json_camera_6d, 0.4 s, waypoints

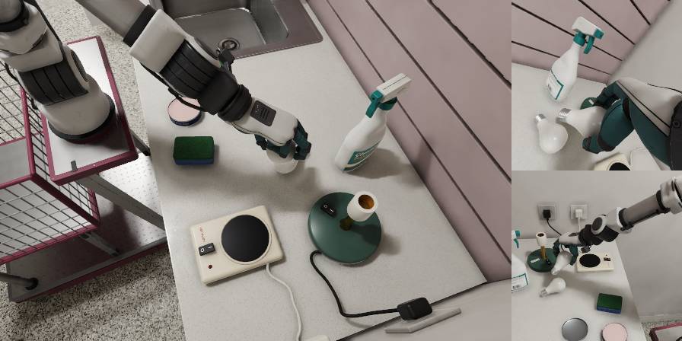R 52 -44 603, 20 49 85, 93 20 -32, 52, tips 15 12 124, 24 79 125, 6 79 125, -10 42 56. Camera 657, 3 -48 -88
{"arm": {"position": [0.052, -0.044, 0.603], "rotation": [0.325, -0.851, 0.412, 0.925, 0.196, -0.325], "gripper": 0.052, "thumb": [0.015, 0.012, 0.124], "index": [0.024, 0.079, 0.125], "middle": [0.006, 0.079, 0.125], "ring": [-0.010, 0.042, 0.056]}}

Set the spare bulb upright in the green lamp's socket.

{"arm": {"position": [0.110, -0.031, 0.542], "rotation": [-0.082, -0.745, 0.662, 0.976, -0.193, -0.097], "gripper": 0.038, "thumb": [0.016, 0.023, 0.123], "index": [0.023, 0.074, 0.125], "middle": [0.006, 0.073, 0.124], "ring": [-0.010, 0.042, 0.056]}}
